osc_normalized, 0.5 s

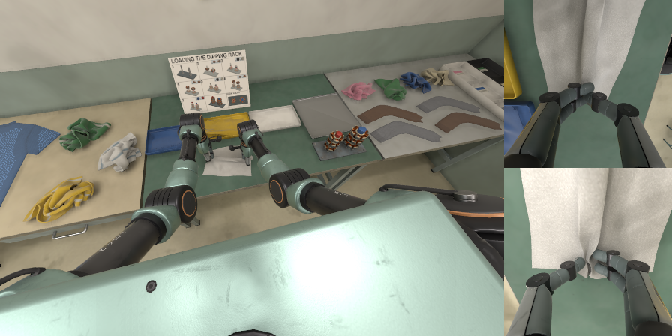R 574 -95 16, 2 4 -100, 100 -5 2, 11, tips 0 -13 142, 12 15 145, -12 17 145. L 593 81 77, 0 -5 -100, -100 5 0, 0, tips 0 1 142, 12 1 142, -12 -7 147. Base. Camera 118 -15 769, 47 -11 -88, -23 -97 0

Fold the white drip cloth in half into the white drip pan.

[0.000, 0.000, 0.006, -0.002, -0.008, 0.001, 0.75, 0.000, -0.031, 0.018, 0.000, 0.009, 0.013, 0.000, 0.019, 0.013, 0.000, 0.000, 0.000, 0.000, 0.000, 0.000, 1.00, 0.000, 0.000, 0.000, 0.000, 0.000, 0.000, 0.000, 0.000, 0.000, 0.000, 0.000, 0.000]
